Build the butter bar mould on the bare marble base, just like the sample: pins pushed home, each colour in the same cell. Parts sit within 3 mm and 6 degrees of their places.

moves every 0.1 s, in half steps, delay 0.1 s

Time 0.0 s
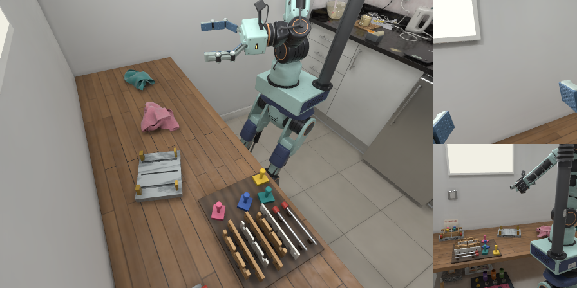C547 R488571421401507491490481598138e566515497

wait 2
Re480504506
Re465506508
Re461508507
Re461508507
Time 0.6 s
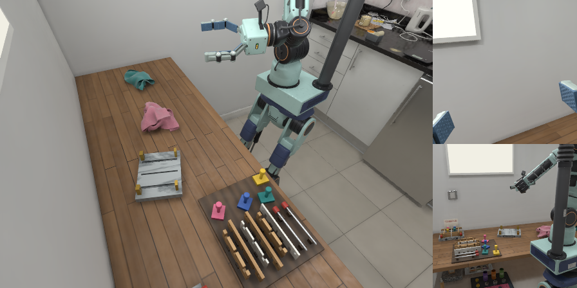C547 R488571421401507491490481598138e560516499

R500498500e457510508
Re453514507
Re449516506
Re445520505
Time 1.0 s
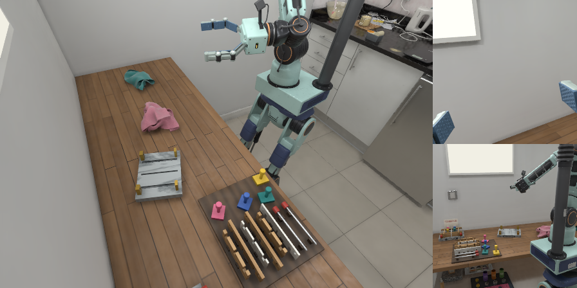C547 R488571421401507491490481598138e549519501

Re442522503
Re440526502
R498500500498504500500
R495498497495512495500
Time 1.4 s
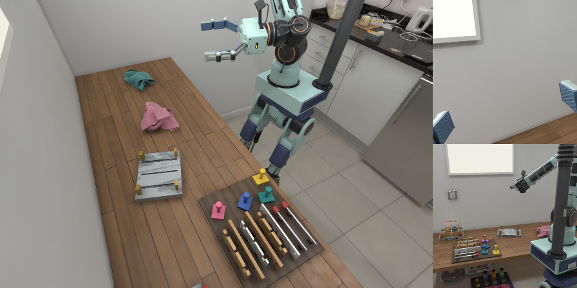C547 R488571421401508491490481598138e538523501

R495498488490522489500e545474451
R493506478486530482500e563468427
R498514467482530479500e561474418
R503522462482524479500e549484425
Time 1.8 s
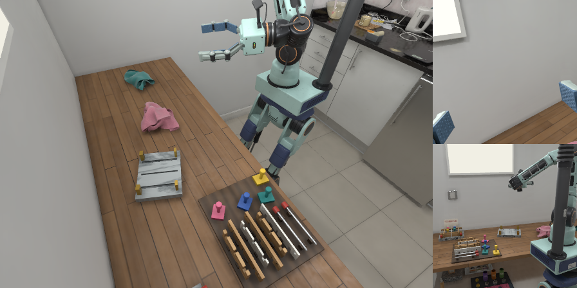C547 R486572417402517509507489599138e550518486

R505524462484518482500e521496439
R508532457482518479500e462516444
R512550441479520475500
R515566428478520472460
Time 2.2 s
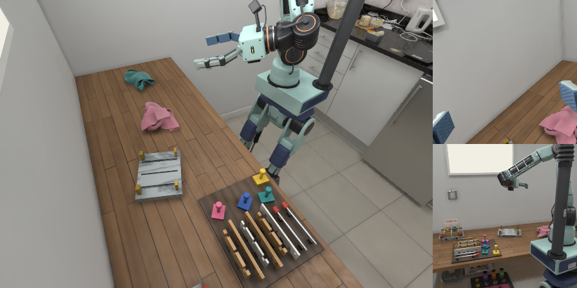C547 R488578408408534521523501597138e544521471

R517566428479516475460
R517562436483512477460e422564438
R515554446484510480460e396590446
R507542461487506485460e397598459
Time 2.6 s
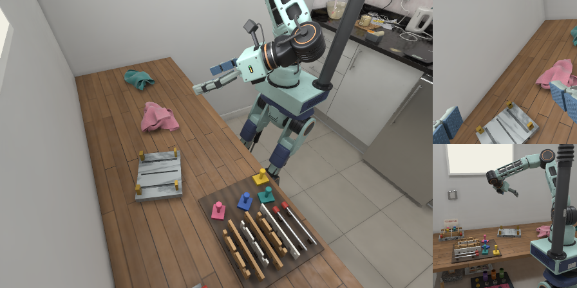C547 R492592393420553526536509593106e524537456

R502522482494502492460e441562480
R501506496498500500460
R502498500500500502460
R500498500500500502464
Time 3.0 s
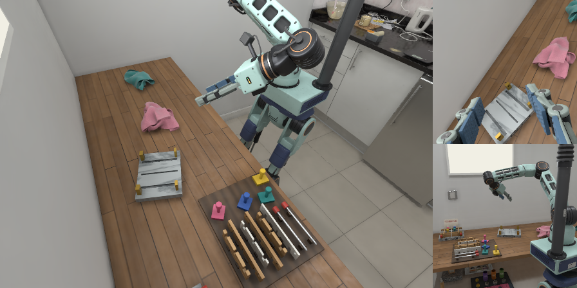C547 R493596389423559525539511592048e517545453

hold
hold
hold
hold
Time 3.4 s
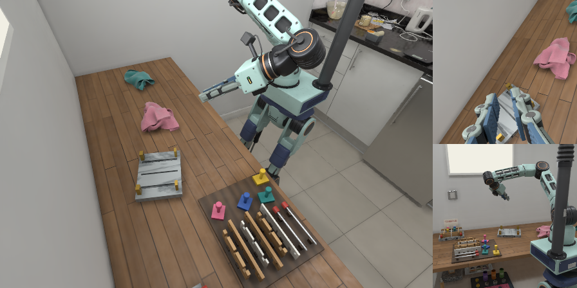C547 R492596389423558525538512592020e517544453

R500500502
R497498505499502498500
R496494507497502497500
R496492509495502495500
R495492513495504495500
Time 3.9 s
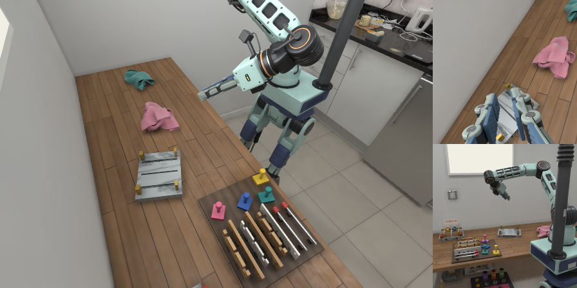C547 R492595390425561525540513591020e517544456

R492490517493506494500
R492488517491506494500e502486527
R491484519491506494500e505484532
R492482523489508493500e502484533
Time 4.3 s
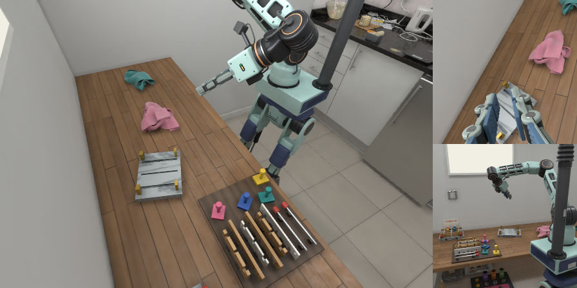C547 R490592395429566524545517587020e517541462

R492480525488508491500e503484538
R494478527488508491500e505484540
R495476528486510490500e507482541
R498474526486510490500e510480544
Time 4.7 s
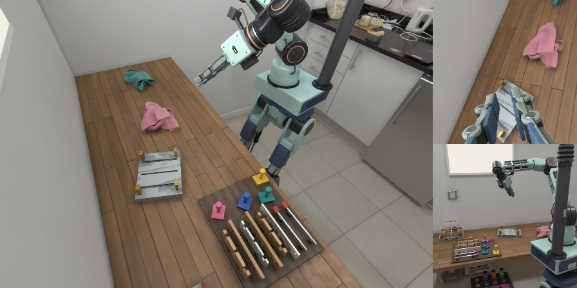C547 R489588400435573522552522583020e518537471

R497472528484510490500e514480546
R501470529481512491500e519478550
R503468530481512491500e523478549
R508468529481510491500e525478549
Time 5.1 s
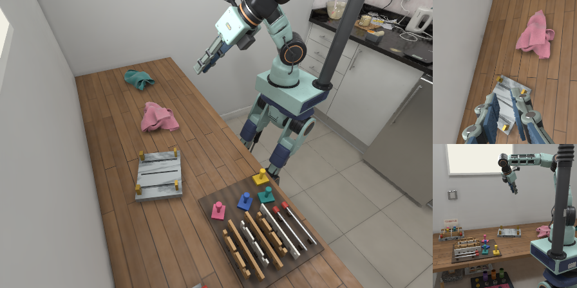C547 R489581406442580516560528575020e521533482

R510466527481510491500e530478548
R512464526481512491500e534476545
R518462521480512491500e539476544
R523464518480510491500e544476541
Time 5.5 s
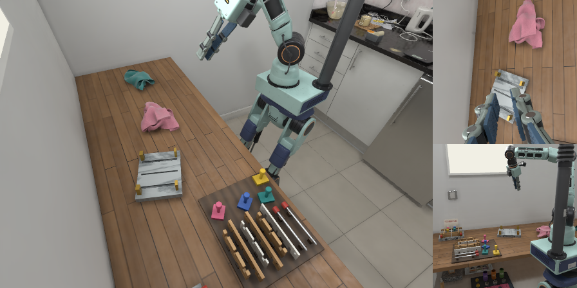C547 R492573412448585508568535564020e529527493

R523466516481510493500e548478538
R528466513481512493500e552478533
R531466507479512493500e555478529
R533468500479510493500e558478524
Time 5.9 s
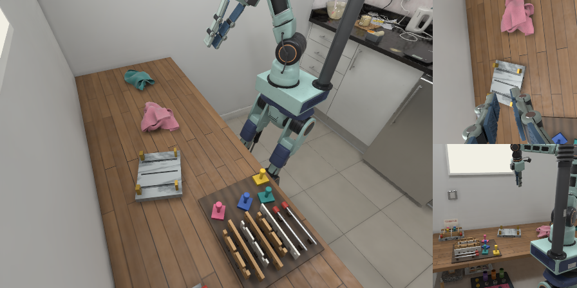C547 R498565415453588498575541552020e540523501

R536472494481510493500e560478516
R538476488483510494500e557480510
R537480484483510494500e559482504
R536484478483510492500e558484497
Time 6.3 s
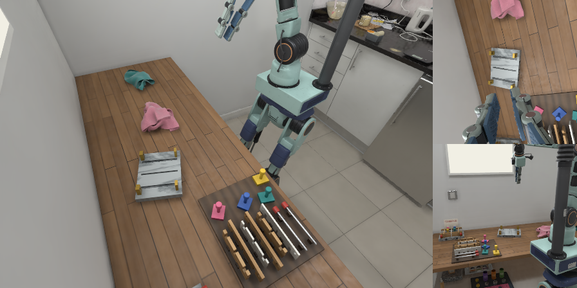C547 R506560412457589489580544540020e553518504

R536490471483510492500e558486491
R535496465484510490500e555486484
R532502462484510490500e548488479
R527506457484510488500e543490473
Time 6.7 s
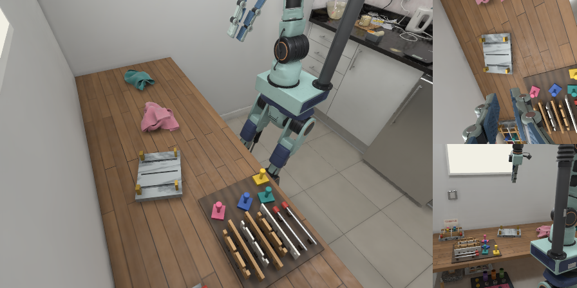C547 R513558405462590481586543528020e565515500

R524512452484512488500e538492468
R518518449485512486500e534492463
R514522448485512486500e526494461
R507526446485514484500e518496459
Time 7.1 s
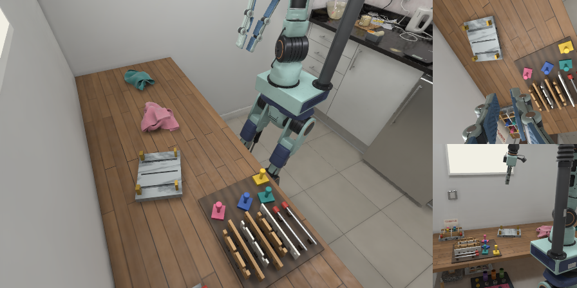C547 R518562394469591474592536515020e573514492

R503530445486516482500e513498456
R497534446486516482500e506500456
R490534446484516482500
R483536441486512482500
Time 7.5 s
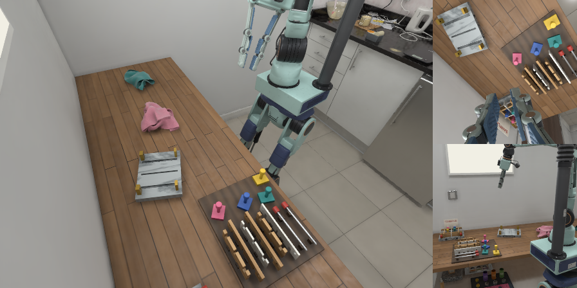C547 R517569382478592467597524500020e574514482

R481542424493502488500
R482550405498494493500e467514414
R484558402499490494500
R481562407499488494500
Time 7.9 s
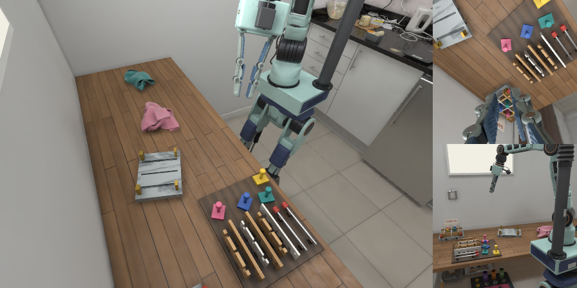C547 R513580363486593465599516501020e567517463

R484566412499488494500
R485570416498488493500
R484572422496490493500
R487574427498490493500
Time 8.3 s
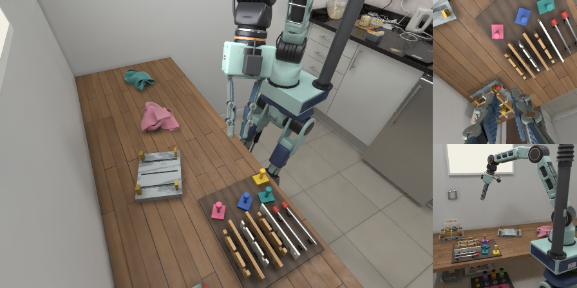C547 R509595344494593464599510510020e558525445

R494576431499486496500
R499576436500482498500
R501574443500482498500
R504574448500484498500
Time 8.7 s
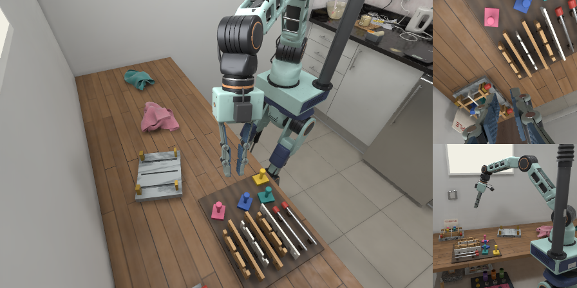C547 R508612330502594465598506521020e549538431

R505572452499486498500
R506572456499486498500
R505570460499488498500
R506566465499488498500
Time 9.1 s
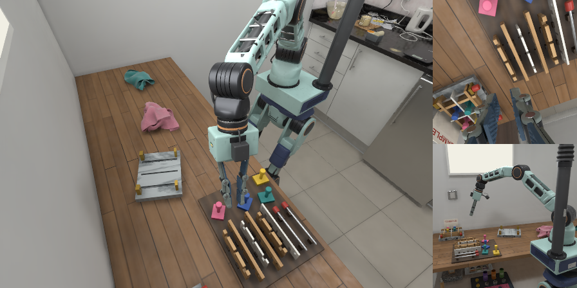C547 R509628320508594465595504531020e544550421

R507564471499490498500
R506560475499492498500
R508556477499492498500
R507554479499492498500e497542477
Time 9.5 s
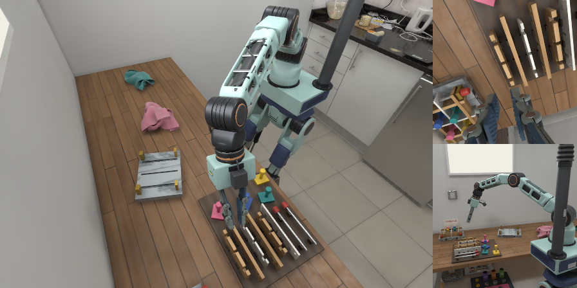C547 R511642314512593466592502538020e541561415

R506548483498492500500
R507542487498494500500
R507538489499494498500
R504534491
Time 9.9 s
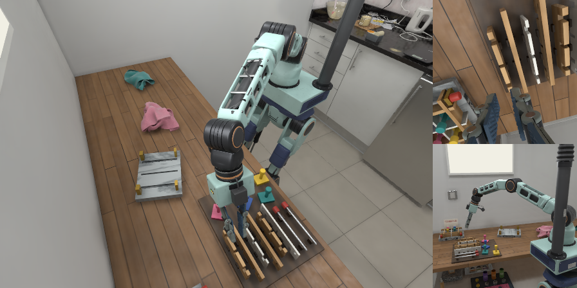C547 R513651311515593466590501543020e540569411

R504528493500496498500
R503520495
R501516494498498500500
R503512497
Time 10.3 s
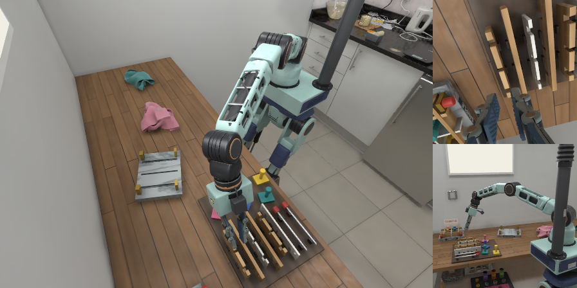C547 R513657309517593466589500545020e539573410

hold
hold
R500500500
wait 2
R500516500
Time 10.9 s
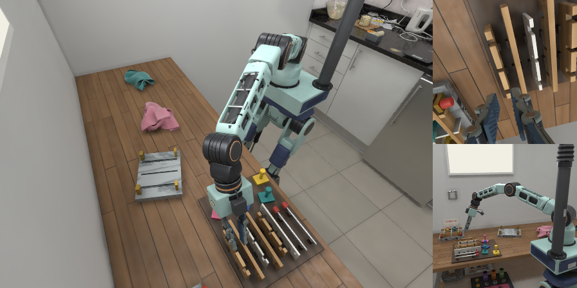C547 R513657309517592466589500545020e539573410

R500534500500498500500
R500556500
R498568500502498500500
R500564500
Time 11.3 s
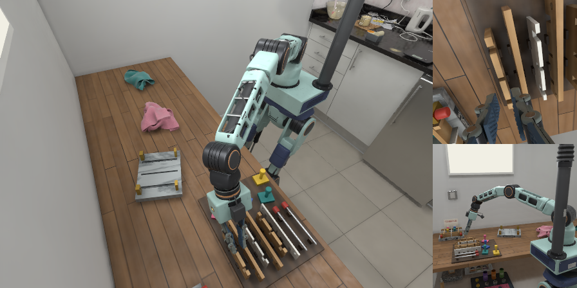C547 R513668309518593467588500547020e538580408

R500552498
R500536500
R500528502
R498514500
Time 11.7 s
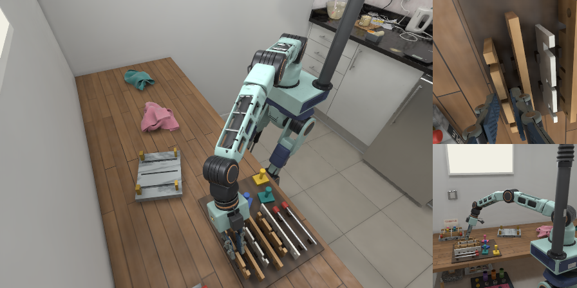C547 R513678309518593467588500547020e537585407

hold
R500500500
R500500500500500500480
hold
hold
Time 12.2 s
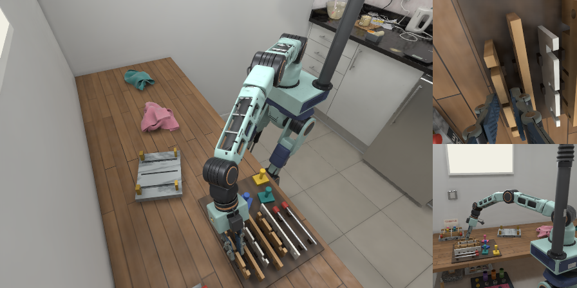C547 R513678309518593467588500547017e537585407

hold
hold
hold
hold
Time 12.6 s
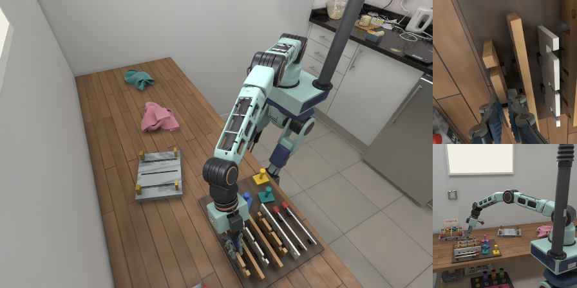C547 R513678309518593467588500547009e537585407

hold
R500478500
R500454502500502500500
R491426512502506500500
R481414526504514499500
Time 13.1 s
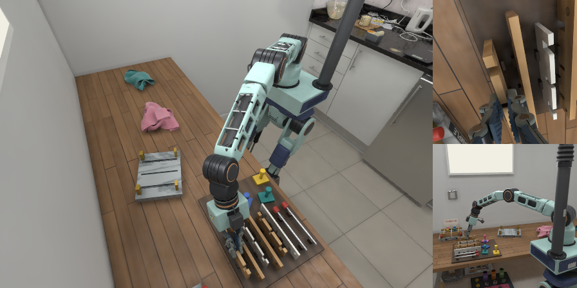C547 R513669310517593467589500545009e538578408

R464422547509526498500
R449444566513538499500
R443466577512544501500e514430528
R440482580512546501500e516442527
